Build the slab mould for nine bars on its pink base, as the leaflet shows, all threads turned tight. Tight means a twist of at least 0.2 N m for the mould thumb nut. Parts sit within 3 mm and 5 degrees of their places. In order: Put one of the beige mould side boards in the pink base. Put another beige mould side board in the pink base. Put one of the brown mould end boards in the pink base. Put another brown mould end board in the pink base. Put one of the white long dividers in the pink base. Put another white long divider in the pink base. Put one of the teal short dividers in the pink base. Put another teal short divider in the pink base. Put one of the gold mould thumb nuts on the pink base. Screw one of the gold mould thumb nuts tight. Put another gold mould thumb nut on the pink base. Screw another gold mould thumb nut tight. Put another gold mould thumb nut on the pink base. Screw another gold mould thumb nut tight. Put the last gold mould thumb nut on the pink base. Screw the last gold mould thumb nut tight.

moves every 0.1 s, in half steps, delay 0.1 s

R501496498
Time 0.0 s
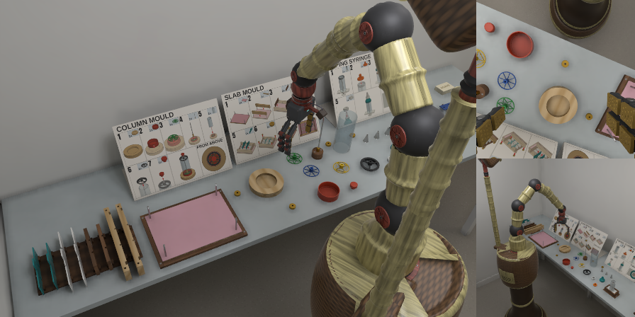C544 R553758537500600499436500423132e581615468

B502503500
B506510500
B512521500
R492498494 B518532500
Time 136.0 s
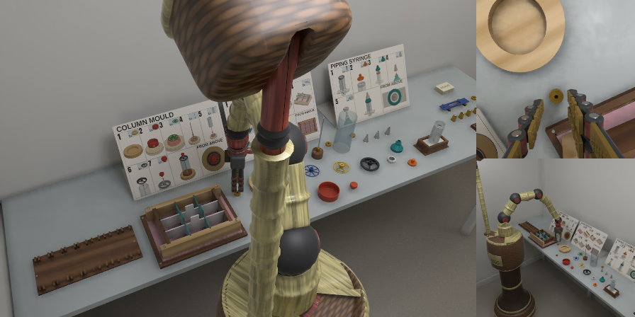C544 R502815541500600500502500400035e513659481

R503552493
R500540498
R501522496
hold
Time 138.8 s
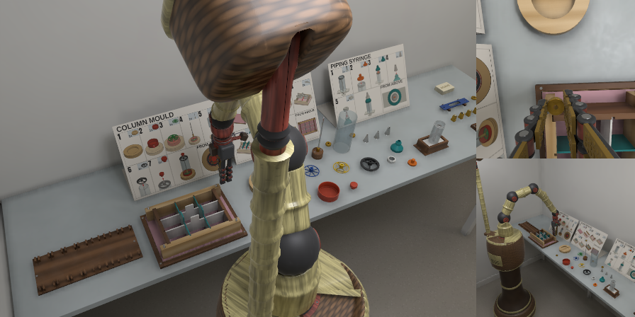C544 R487798534501600499549499413023e506646472

R412496459500432502500
R412496459500432502500
R412496459500432502500
R410496459500434502500
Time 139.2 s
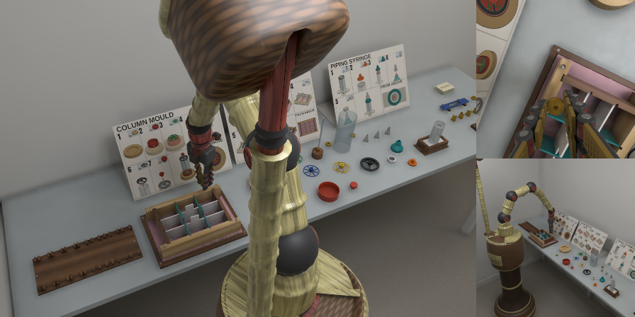C544 R469798527501600500583499445023e496645467

R410496459499434502500
R410496459498434500500
R411496461500432502500
R412498459500432502500
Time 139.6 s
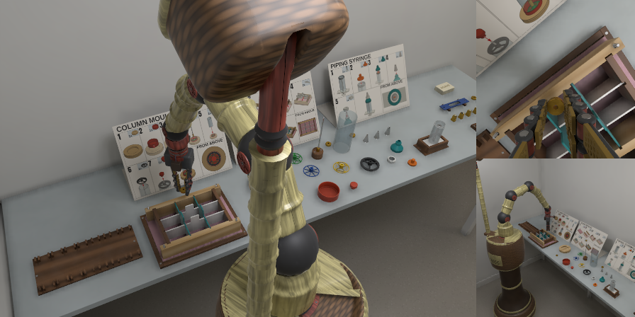C544 R448797518501600499600499494023e483647462

R412496459500434502500
R413496461500438502500
R413496461499444502500
R431508467499460502500
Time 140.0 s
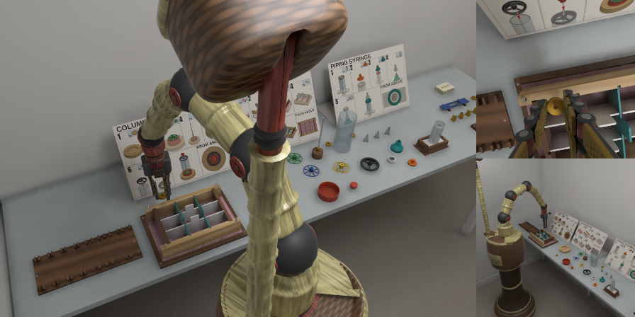C544 R433797512501600500594499534023e476648458

R454520480500478502500
R481526488
R495514497500498502500
R502500500
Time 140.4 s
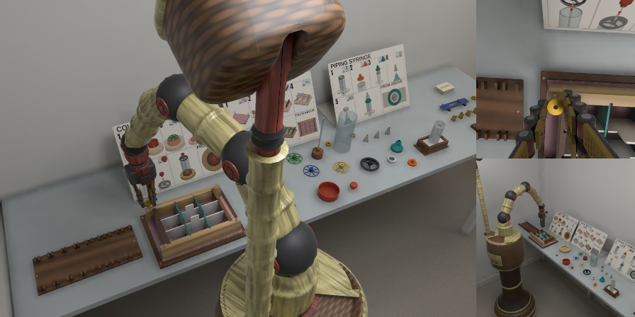C544 R422801507501600500586500552023e470652456

hold
hold
hold
hold
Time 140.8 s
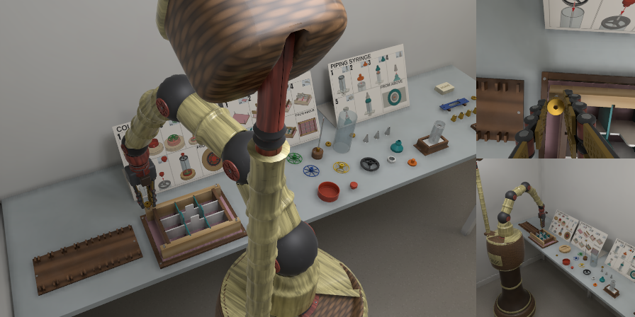C544 R422802507500600500585500552023e470653456

R502498501
hold
hold
R502496500
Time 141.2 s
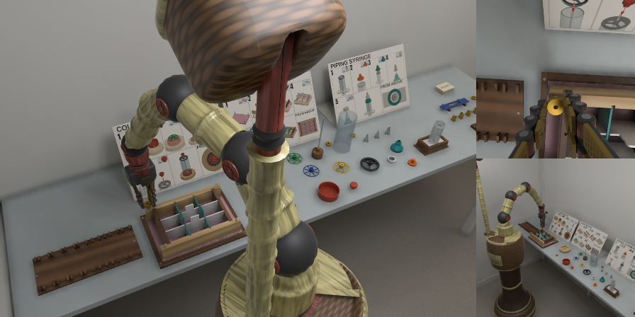C544 R422802507500600500586500552023e470653456

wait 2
R500500502
R500502502500502498500
R500504502
R500502500
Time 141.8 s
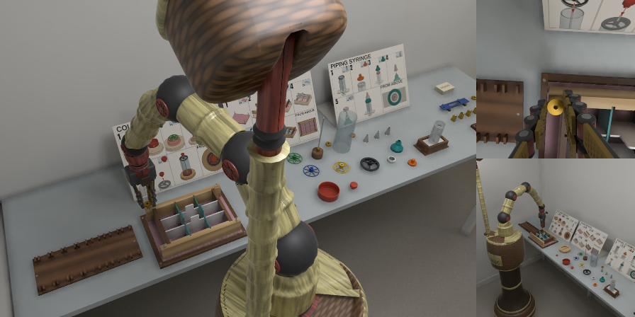C544 R422803507500600500586500551022e469654457

R502502500
R502502500
R502502500
R502502500
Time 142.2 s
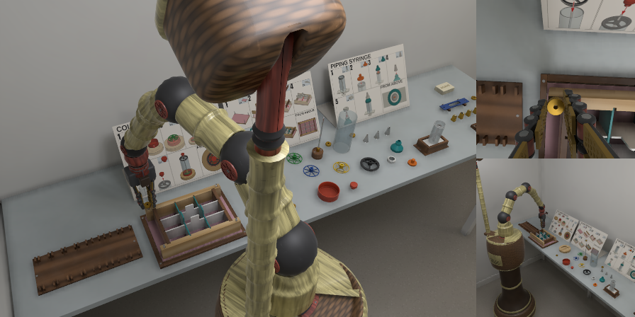C544 R421804508501600500586499551023e469655457

R502504500
R501504498
R501502498
hold
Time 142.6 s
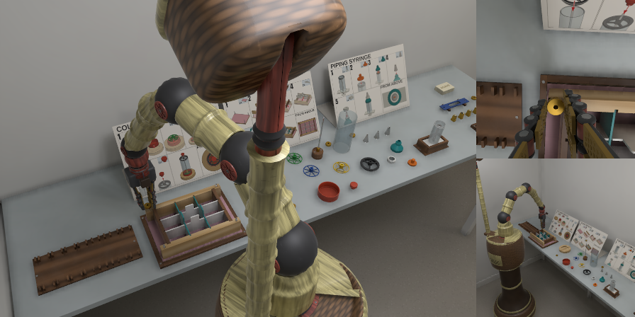C544 R421805508501600500586499551023e468656458

hold
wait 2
R504500499
R504504499500508502500
R502504500500550502500
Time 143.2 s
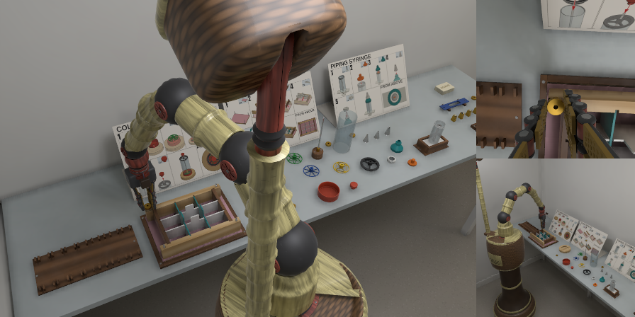C544 R421806508501600500586499551023e468656458

R502500500500596500500
R502500500498624500500
R502500500500630500500
R502500500500630500500
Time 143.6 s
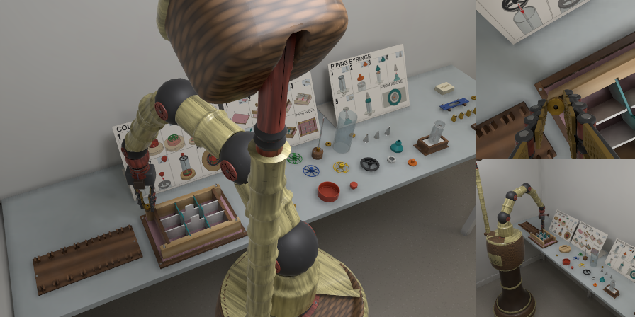C544 R421806508501600499599499488022e468656458

R502500500500630500500
R502500501500632500500
R502500501500632500500
R502500501500630500500
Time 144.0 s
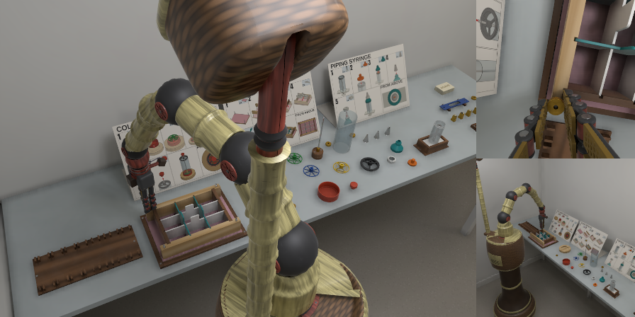C544 R422806508501600499553499415022e468656458

R502500501500630500500
R502500501500630500500
R502500501500632500500
R502500501500632500500
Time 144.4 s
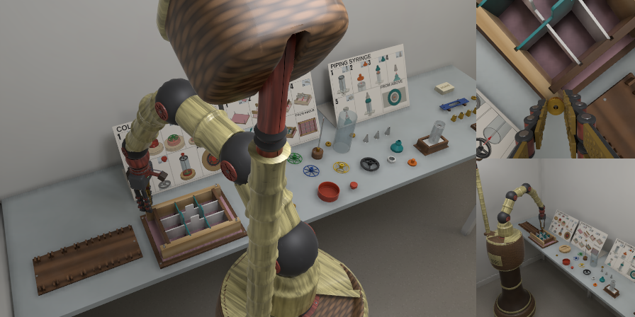C544 R422806508501600499467500406022e468656458

R502500501500630500500
R502500501500630500500
R504500501500630500500
R504500499500632500500
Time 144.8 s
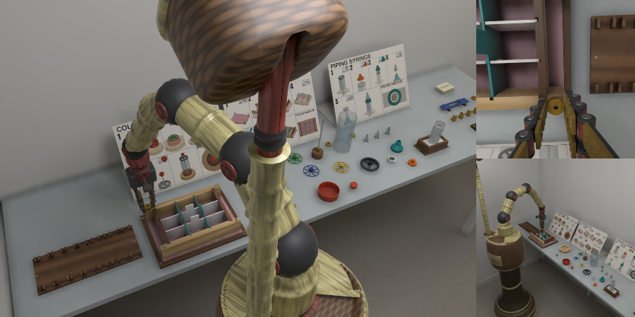C544 R422806507500600499406500467022e468656458

R504500499500632500500
R504500499500630500500
R504500499500630500500
R504500499500630500500
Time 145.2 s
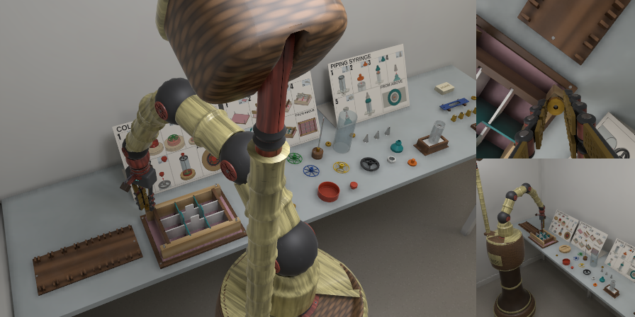C544 R421806507500600499422500563022e468656458

R502500500500630498500
R502500500500630498500
R502500500500632500500
R502500500500632500500
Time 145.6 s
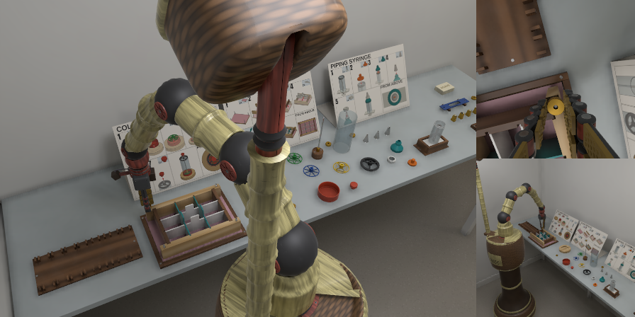C544 R421806508501600500489500599022e468656458

R502500500500622500500
R502500500500580500500
R504500499500536500500
hold
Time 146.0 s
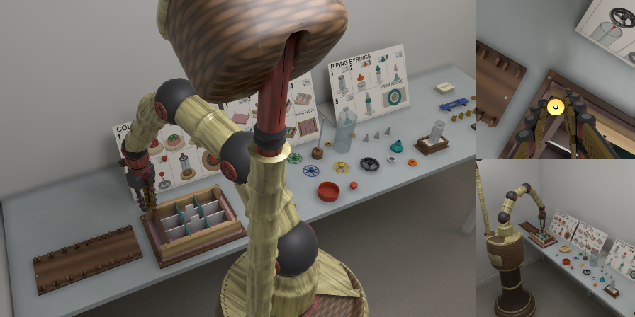C544 R421806508501600500554500584022e468656458

hold
R502500500500500500510
R502500500500500500507
hold
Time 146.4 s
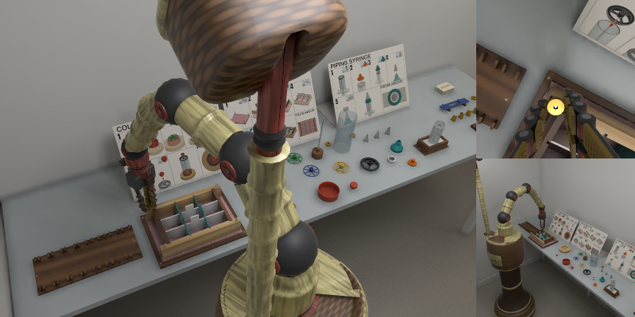C544 R421806508501600500556500583023e468656458

hold
R503496497500492502500
R505494497500450502500
R506490499500404500500
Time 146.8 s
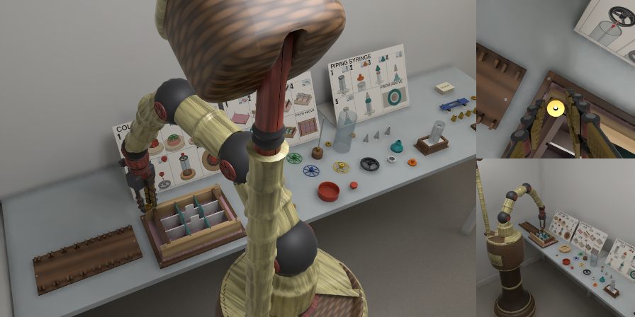C544 R421807508500600500552500585030e468656458

R504492499500376500500
R502494500500370500500
R502498500500370500500
R502496500500370500500
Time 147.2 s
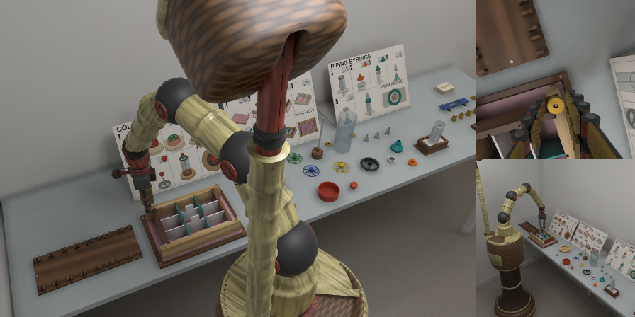C544 R422806508500600500471500596030e468656458

R502496500500372500500
R504496499500372500500
R504496499500370500500
R504498499500370500500
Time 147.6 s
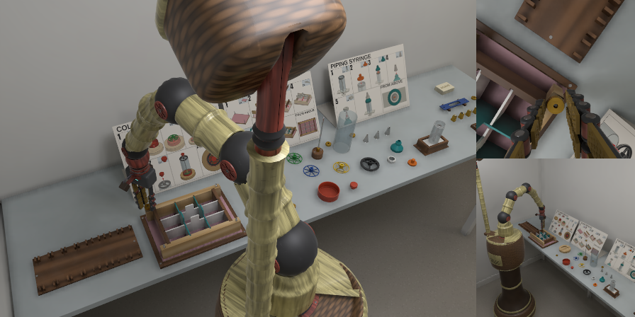C544 R422806508501600500407501537030e468656458

R502498500500370500500
R502498500500372500500
R500496500500372500500
R502496500500370500500
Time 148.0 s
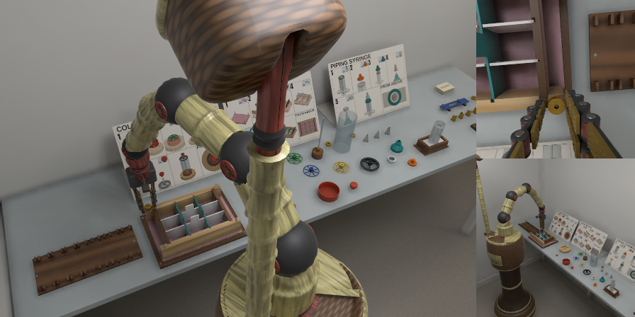C544 R422806508501600500413500451030e468656458

R502496500500370500500
R502496500500370502500
R502496500500372502500
R502496500500372500500
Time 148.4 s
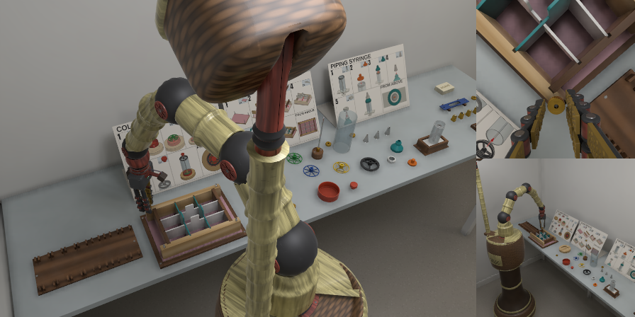C544 R421806508500600500485500401030e468656458

R502498500500370500500
R500498500500370500500
R502498500500370500500
R501496498500370502500
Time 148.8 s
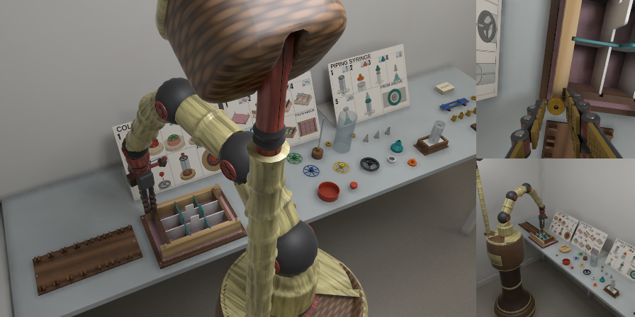C544 R421806508500600499568499426030e468656458

R501496498500372502500
R501496498502372501500
R502496500502370500500
R503496497500378500500
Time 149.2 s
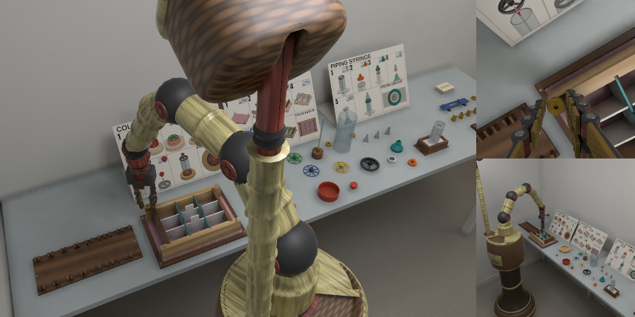C544 R421806508500600500600500507030e468656458

R502496500500420500500
hold
hold
hold
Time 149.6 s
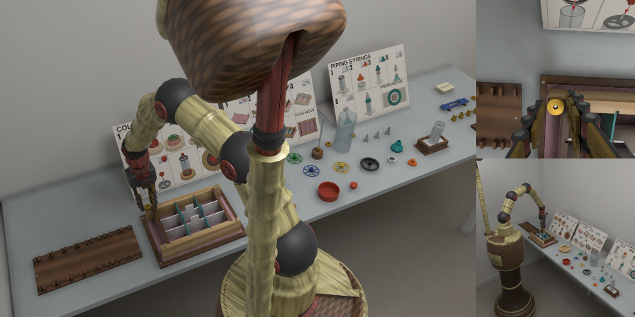C544 R421806508500600500586500551030e468656458

hold
hold
R503496497
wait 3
R502498500500500500482
hold
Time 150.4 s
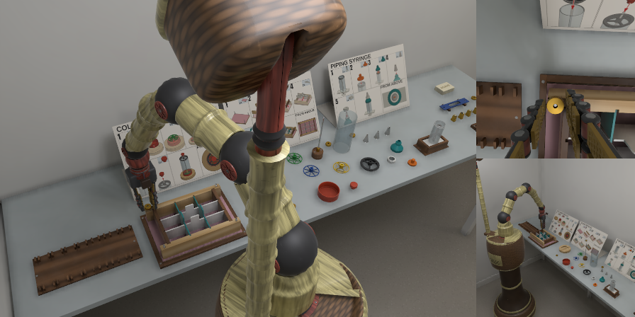C544 R422806508500600500586500551030e468656458

hold
hold
hold
hold
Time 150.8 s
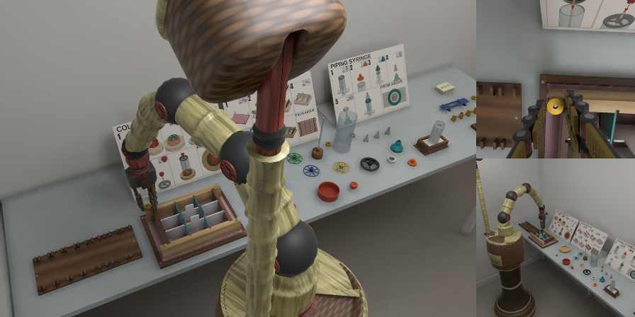C544 R421806508500600500586500551024e468656458

hold
hold
hold
hold
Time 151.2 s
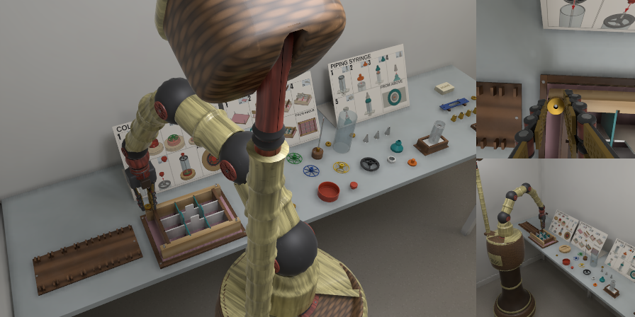C544 R421806508500600500586500551023e468656458

R504496499500526500500
R504496499500574500500
R504496499500612500500
R504496499500626500500
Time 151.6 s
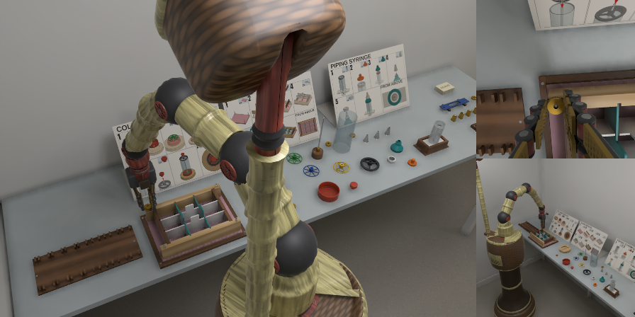C544 R421806508500600500595500531022e469656458

R504496499500628500500
R504496499500630500500
R504496499498630500500
R504496499498630500500
